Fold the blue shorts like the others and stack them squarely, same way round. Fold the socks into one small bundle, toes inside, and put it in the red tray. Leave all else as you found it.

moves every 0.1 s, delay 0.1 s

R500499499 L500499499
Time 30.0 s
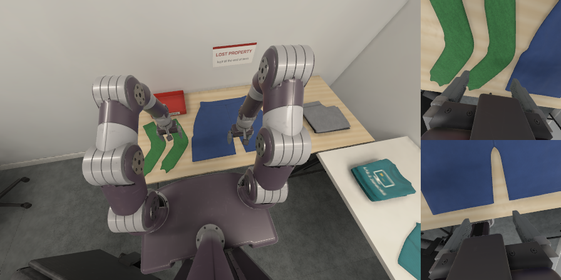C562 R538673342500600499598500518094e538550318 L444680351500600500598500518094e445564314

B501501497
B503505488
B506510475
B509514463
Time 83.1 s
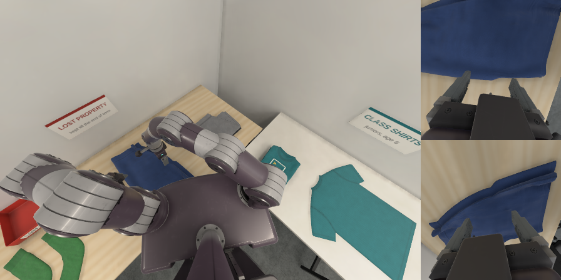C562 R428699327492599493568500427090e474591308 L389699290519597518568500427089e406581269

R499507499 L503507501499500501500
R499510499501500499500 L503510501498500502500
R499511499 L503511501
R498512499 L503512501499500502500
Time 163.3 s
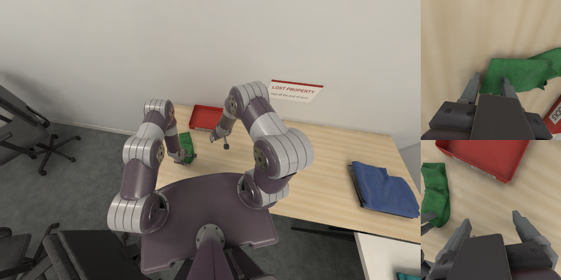C562 R513693357494597525591495540094e525573318 L456726334504599517525483595048e454600332

L500500499
L500499499500500500494
hold
hold
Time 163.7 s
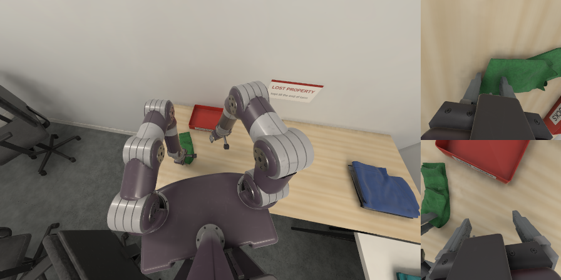C562 R513693357494597525591495540094e525573318 L456726335504599517525483595042e454601332

hold
L500500499500500500494
hold
L500499499500500500494
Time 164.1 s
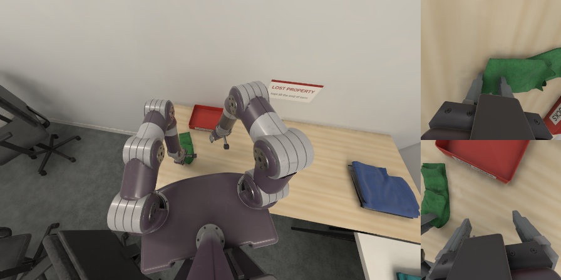C562 R513693357494597525591495540094e525573318 L456726335504599517525483595036e454601332

L500499499
hold
L500500499500500500494
hold
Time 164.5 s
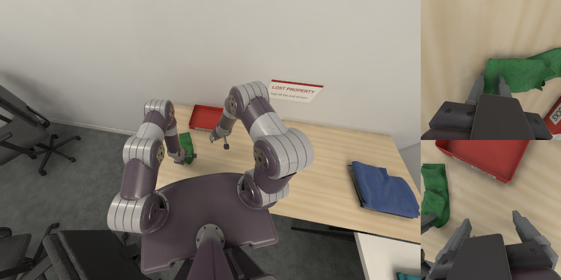C562 R513693357494597525591495540094e525573318 L456726335504599517525483595024e454600332

hold
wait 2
L500500499500500500493
L500500499500500500490
L500500499500500500495
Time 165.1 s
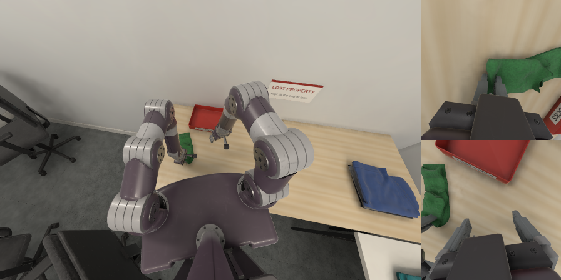C562 R513693357494597525591495540094e524573318 L456726335504599517525483595018e454601332

hold
hold
L500500499500500500493
L500500499500500500493
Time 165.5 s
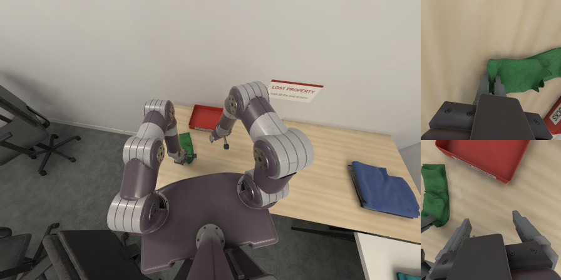C562 R513693357494597525591495540094e524573318 L456726335505599517525483595013e454601332

hold
hold
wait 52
L499496501500499500500
L499492503500498500500
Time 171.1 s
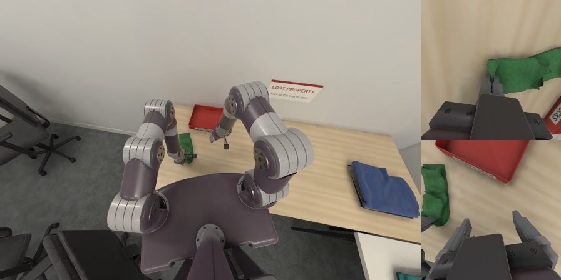C562 R513693357494597525591495540094e524573318 L456726335505599517525483595007e454601332

L500489504499498500500
L500487505499498501500
L500487506499497501500
L500487507498497500500
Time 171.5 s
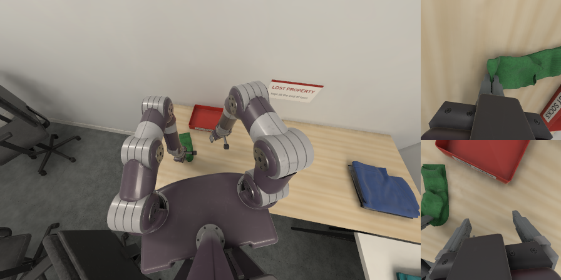C562 R513693357494597525591495540094e525573318 L456721337503599516522484596007e454596331

L500486508498497500500
L499486510498496500500
L499486510498496500500
L499486512498496501500
